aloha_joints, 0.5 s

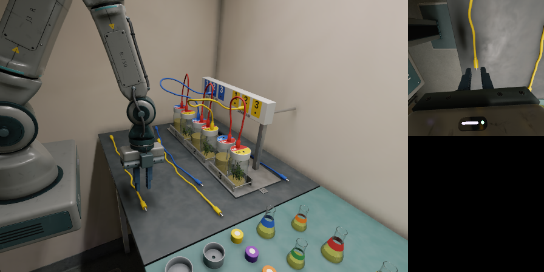R joints -11 23 -21 145 6 17 72, 335 -63 74, -7 -10 -99, 100 6 -7, 21. Torso joints 596. Base. Camera 231 -598 495, 44 79 -43, 89 -46 6
[-0.191, 0.393, -0.361, 2.530, 0.104, 0.295, 1.255, 0.19, 0.596, 0.000, 0.000, 0.000]

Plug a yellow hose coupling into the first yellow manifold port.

[-0.053, 0.574, -0.228, 2.529, 0.177, 0.104, 1.193, 0.24, 0.596, 0.000, 0.000, 0.000]
